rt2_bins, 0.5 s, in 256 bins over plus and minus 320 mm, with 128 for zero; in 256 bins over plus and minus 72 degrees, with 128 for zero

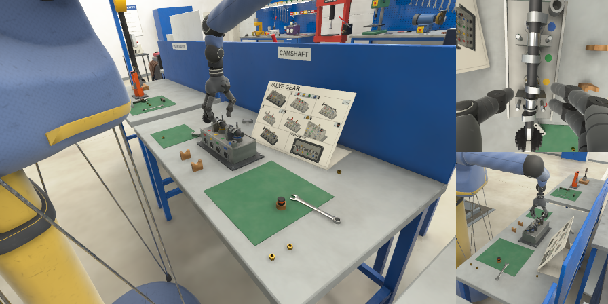R 649 -8 168, 2 3 -100, -94 35 0, 59, tips 0 -42 176, 15 40 178, -15 40 178. Camera -130 -714 539, 66 58 -47, 62 -78 -10

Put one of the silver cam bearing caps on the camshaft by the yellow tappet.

0 138 171 142 127 129 97 142 128 128 128 128 128 128 128 128 128
